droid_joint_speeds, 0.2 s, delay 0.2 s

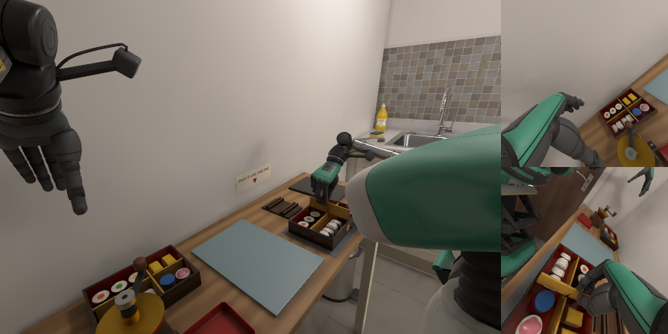R joints 118 73 -91 80 133 -91 -77, 516 -355 84, 4 8 -100, 1 100 8, 1, tips 15 39 124, 24 53 125, 6 56 125, -10 41 59, -21 40 53. L joints 145 54 -80 81 -91 101 -152, 541 301 348, 1 0 -100, -100 0 -1, 96, tips 15 12 123, 21 -106 124, 4 -106 125, -13 -107 122, -28 -104 102. Torso joints 138. Camera 130 309 488, 71 -61 -34, -66 -75 -5

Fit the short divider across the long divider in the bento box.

[-0.07, -0.09, -0.03, -0.13, 0.02, -0.06, 0.01, 1.00, 0.000, 0.000, 0.000, 0.000, 0.000, 0.000, 0.000, 0.000, 0.000, 0.000, 0.000, 0.000, 0.000, 0.000, 0.000, 0.00, 0.00, 0.00, 0.00, 0.00, 0.00, 0.00, 0.00, 0.000, 0.000, 0.000, 0.000, 0.000, 0.000, 0.000, 0.000, 0.000, 0.000, 0.000, 0.000, 0.000, 0.000, 0.000, 0.000]
